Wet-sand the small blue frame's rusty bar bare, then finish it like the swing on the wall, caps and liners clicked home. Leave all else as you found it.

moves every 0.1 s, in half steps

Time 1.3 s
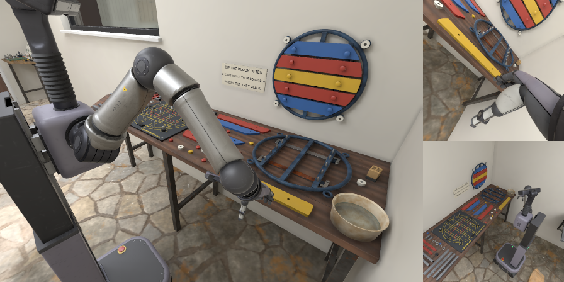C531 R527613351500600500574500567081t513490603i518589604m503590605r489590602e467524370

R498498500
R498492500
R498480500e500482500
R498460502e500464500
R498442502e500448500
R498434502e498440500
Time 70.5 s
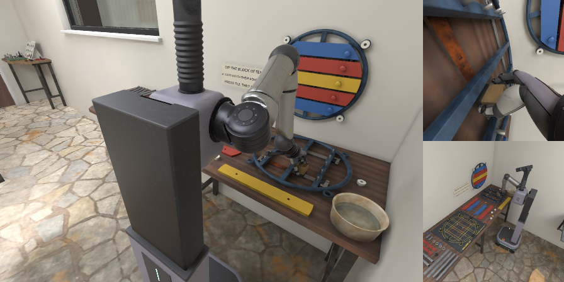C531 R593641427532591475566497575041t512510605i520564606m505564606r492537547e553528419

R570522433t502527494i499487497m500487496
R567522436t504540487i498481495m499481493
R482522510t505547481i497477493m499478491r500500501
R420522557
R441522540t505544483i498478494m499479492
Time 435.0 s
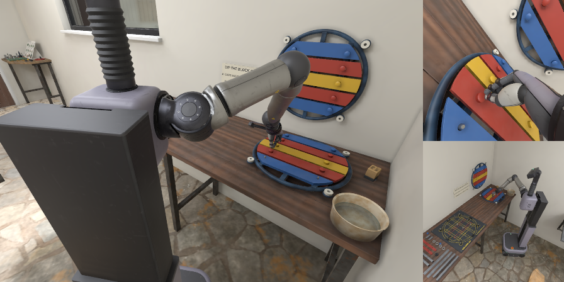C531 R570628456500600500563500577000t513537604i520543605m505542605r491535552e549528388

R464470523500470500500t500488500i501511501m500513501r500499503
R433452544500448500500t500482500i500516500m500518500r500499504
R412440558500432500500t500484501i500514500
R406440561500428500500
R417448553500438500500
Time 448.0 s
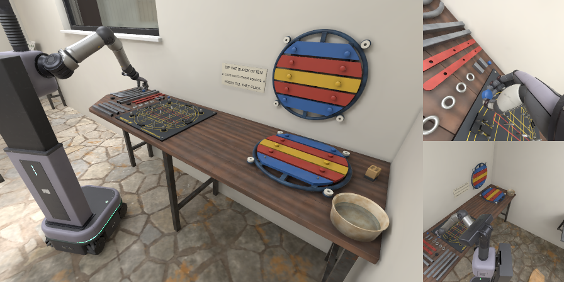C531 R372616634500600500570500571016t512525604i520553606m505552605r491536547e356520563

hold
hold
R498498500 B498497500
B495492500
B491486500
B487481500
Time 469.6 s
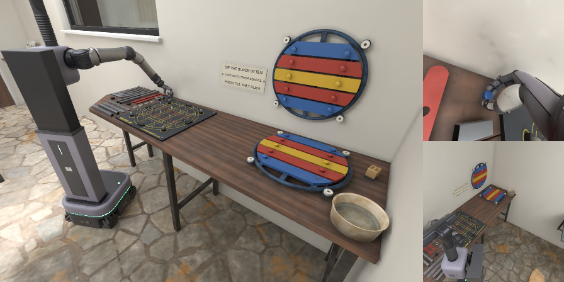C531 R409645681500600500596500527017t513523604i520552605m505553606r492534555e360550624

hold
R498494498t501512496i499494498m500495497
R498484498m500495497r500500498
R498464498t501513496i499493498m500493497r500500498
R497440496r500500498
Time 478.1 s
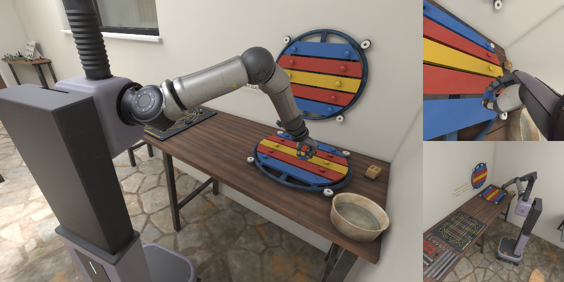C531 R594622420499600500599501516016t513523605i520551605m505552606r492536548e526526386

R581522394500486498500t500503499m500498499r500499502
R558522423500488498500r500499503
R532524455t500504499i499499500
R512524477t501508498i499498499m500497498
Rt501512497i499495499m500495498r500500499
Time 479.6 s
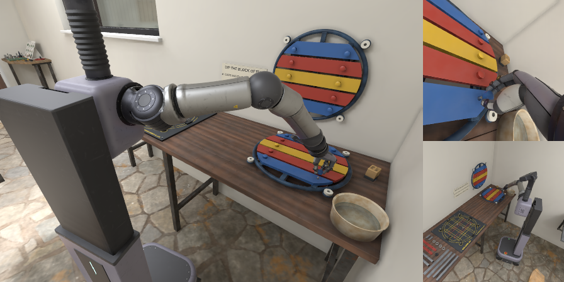C531 R604628408500600500597500522016t513523605i520551605m505552605r492535550e529538375

Rt501510498i499496499m500496499r500500501
Rt501512497i499495498m500495498r500501499
Rt500509498r500501498
Rt500506498i499496499m500496498
Ri499497500m500496499
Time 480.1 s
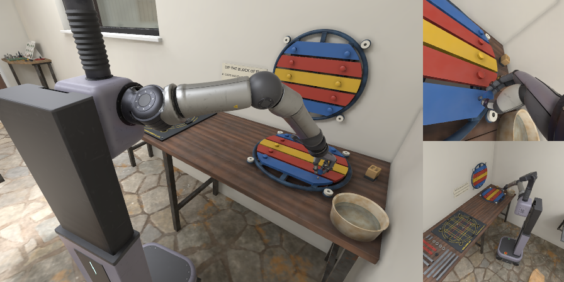C531 R604628408500600500597500523016t513524604i520551605m505552605r492536549e529538375

R498506500
R498518502t501509498i499496499
R498526502t501508498r500500499
R498526502t500507499i500497499
R498522500t500505499
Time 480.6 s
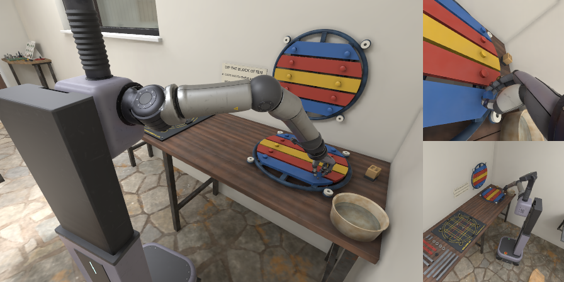C531 R604632408500600500597500523016t513524604i520551606m506552606r492536548e530540376

R498518500m500497499r500500501
Rt500504499i499498499m500498499
R496506501r500499502
Rt500503499i500499499r500499503
Rt500505499
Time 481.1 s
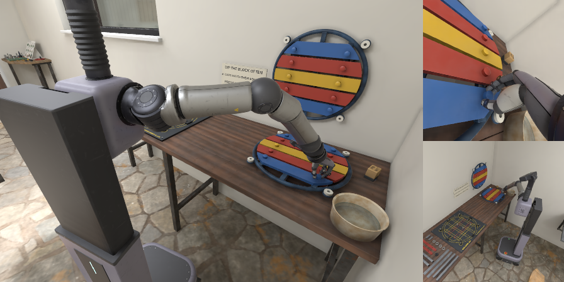C531 R604634408500600500597500522016t513523604i520551605m506553606r492535551e530542377

Rt501509498i499496499m500496498r500500501
Rt501513497i499494499m499494498r500501498
Ri499494498m499493497r500500498
Rt500505499i500497499m500497499r500500499
R498500500t500499500i500501500m501501500r500499502
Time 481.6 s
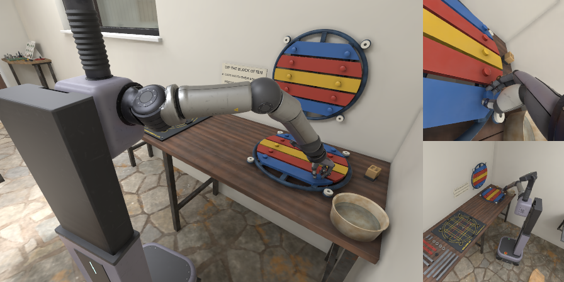C531 R604634408500600500597500523016t513524605i520551605m505553605r492535550e530542377

R498502500t500497500i500502500m501502500
Rt500496500i500504500m500503500r500500501
Rt500496500i500504500m500504500
R496498501t500496500i500506500m500506500r500500501
R496484499t500498500i500505500r500499503
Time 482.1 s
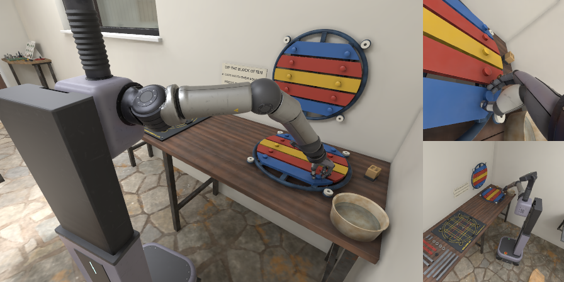C531 R604635408500600500597500523027t513519605i520558605m506559606r492534552e530542377

R497466496t500504500i500499500m500498500r500499504
R497464496t500507500i500495500m500494500
hold
Rt500505500i499494500m500494500
Rt500505500i500494500m500494500
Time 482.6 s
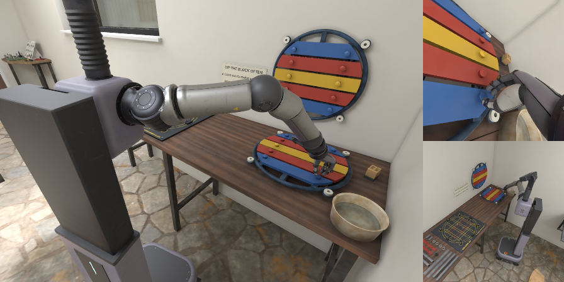C531 R604630408500600500597500523014t513526605i520552606m506552606r492533555e530540375

R498500500t500504500i500494500m500494500
Rt500505500i500494500m500494500
Rt500505500i500494500m500494500
Rt500505500i500494500m500494500
R496502501t500505500
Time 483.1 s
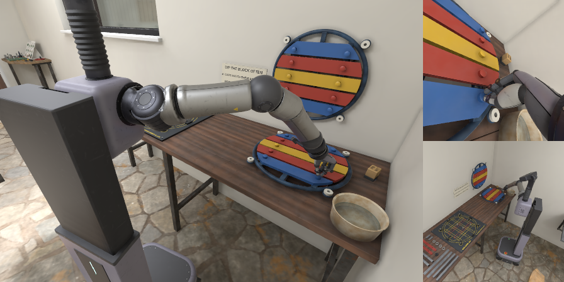C531 R605630408500600500597500523000t513533605i521544606m506543606r492534555e530540375

R496506501t500504500m500498499
R496526501t500505498i499496499m499497498
R498548500t500508497m499496498r500501498
R496552499t500507498r500500497
Rt502515495i498494498m500495498
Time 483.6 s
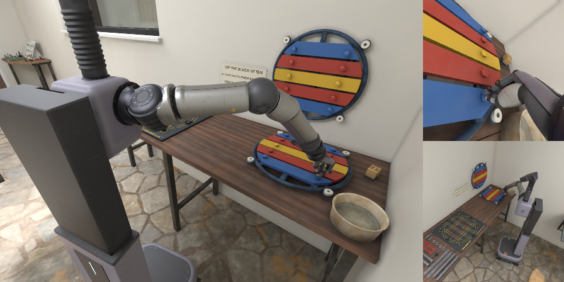C531 R604632408502600501597498523000t511535604i520541605m505541604r492534553e530542377

R501520496t503515494i498494497m500494497r500500498
R503482495t503513495m499494498r500500498e495474483
R503470495t503512495m499495498r500500498
R499468496t502513494m499495497r500500498
R493472497t501513495r500500498
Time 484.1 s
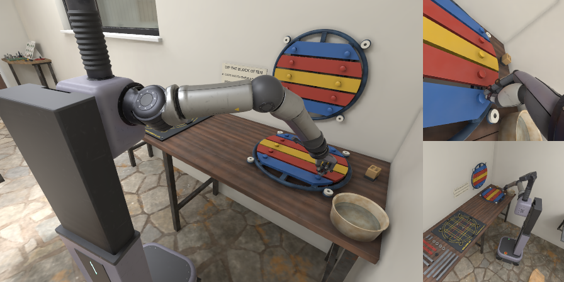C531 R605629408500600500597500523000t513537603i520541605m505541605r492534550e530539374

Rt501512495r500501498
Rr500501498
hold
Rr500501499
Rt501511496r500501499
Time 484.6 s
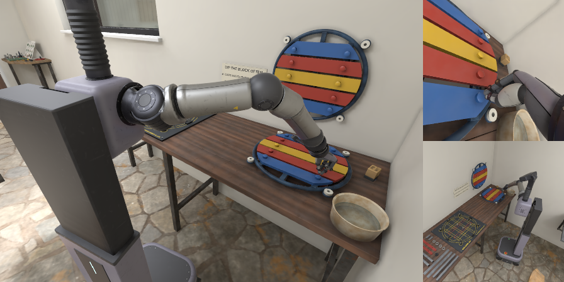C531 R605628408500600500597500523000t513537604i520541605m506541604r492535548e529538374

R490494502t501507497i499497499m499498499
R474488501500498500500t501496499i501507501m500508501r500499502
R451480500500496500500t500479501i501520502m500522502r500499504e487446505
R422472495500494500500t500471501i501529501m500528501r500500506e477426488
R398468492500492500500i500523500m500522500r500500506e470424463
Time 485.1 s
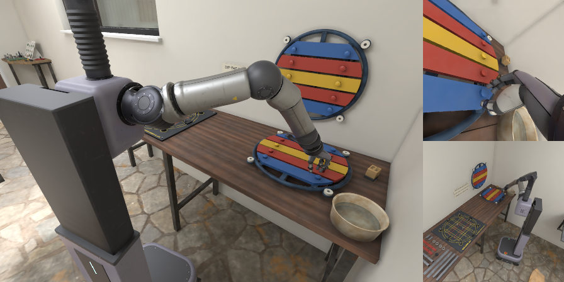C531 R597625408500600500597500525035t513516605i522564607m505564606r492535552e528532374

R376466490500490500500i499512498r500499504e462426442
R353462488500488500500i498503499e453418448
R345460488500486500500r500499501e447406478
R359464489500488500500e448408506
R389472494500490502500e458426523
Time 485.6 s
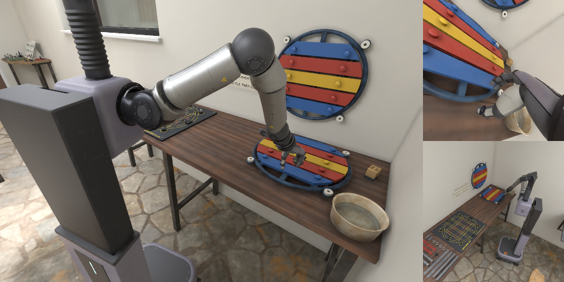C531 R570618405501600500595499533051t513508604i520570606m505571606r492534555e519515366

R432484497m500499500e474454522
R467492498e487478515
hold
hold
hold
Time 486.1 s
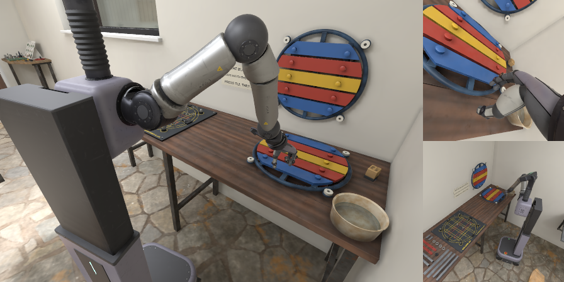C531 R564617405500600500594500534050t513508604i520570606m505570606r492533555e515509369

hold
hold
hold
hold
hold
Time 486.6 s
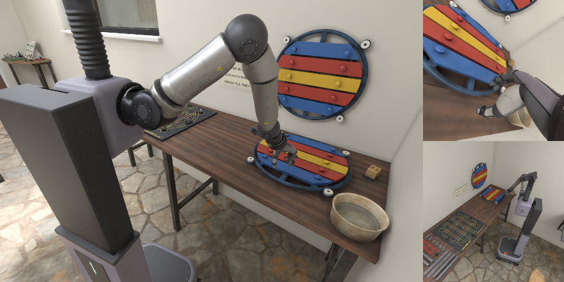C531 R564617405500600500594500534050t513508604i520570606m505570606r492533555e515509369

hold
hold
hold
hold
hold
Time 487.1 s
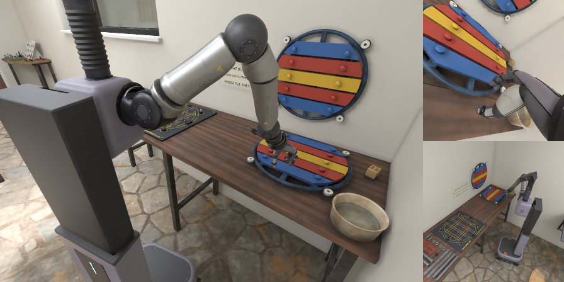C531 R564617405500600500594500534050t513508604i520570606m505570606r492533555e515509369

done
